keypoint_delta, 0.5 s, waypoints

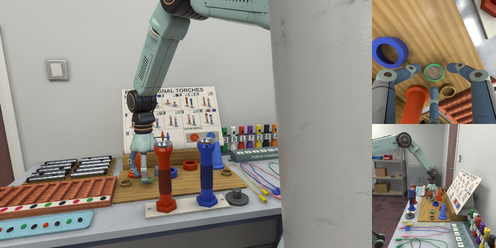R -143 312 707, 0 100 0, -81 0 -58, 58, tips 0 -37 147, 32 19 146, -31 19 146. Base. Camera 351, -1 19 98, 100 3 0

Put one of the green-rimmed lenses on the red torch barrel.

R500511500496500498504500503t500503500i498498500m502499500 B500500500
